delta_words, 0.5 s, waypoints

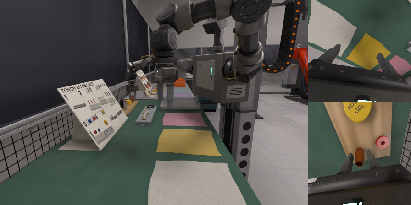R -208 308 1524, 0 100 -1, -99 0 10, 40. L 35 133 584, 0 100 0, -22 0 98, 110. Base. Camera 349, -1 23 97, 100 3 0

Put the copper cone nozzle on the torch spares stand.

R up 1 tipaway 0 close 40 L right 0 B500500500
